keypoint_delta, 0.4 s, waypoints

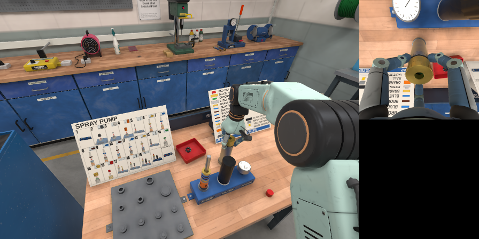R 222 539 502, 0 100 0, -98 0 18, 40, tips 0 -28 146, 24 15 146, -24 14 146. Base. Camera 669, 0 62 78, 100 0 0

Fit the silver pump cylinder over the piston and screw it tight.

R500487500486500503514500498t500531484i463478473m538478473 B501500500
